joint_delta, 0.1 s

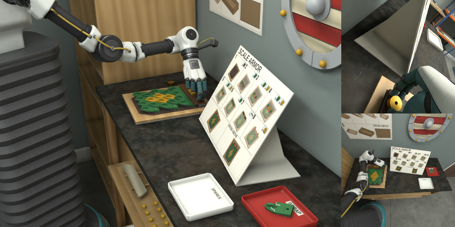R joints 36 19 50 -20 -99 107, 464 -510 51, 0 0 -100, -53 -85 0, 20, tips 16 28 124, 24 62 125, 6 64 125, -10 43 56, -22 42 51. Torso joints 456. Base. Camera -675 -1574 748, 61 66 -44, 72 -69 -4

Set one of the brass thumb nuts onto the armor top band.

R413513632509555348504t500497500i499503500m500503500r500500500l500500500 B500500500
